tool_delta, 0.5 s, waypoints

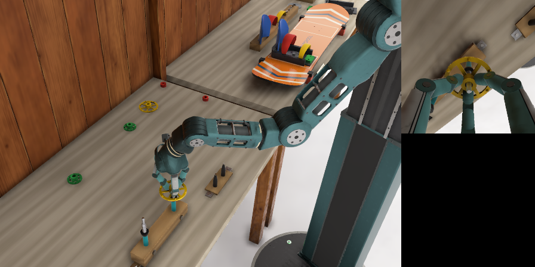R -71 910 855, 0 100 0, 96 0 -28, 19, tips 0 -17 152, 17 10 152, -14 8 153. Base. Camera 1855, 1 63 77, 100 -1 0

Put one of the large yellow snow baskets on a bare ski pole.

R500500523500500500485t500508496i488494494m511493494 B500500500
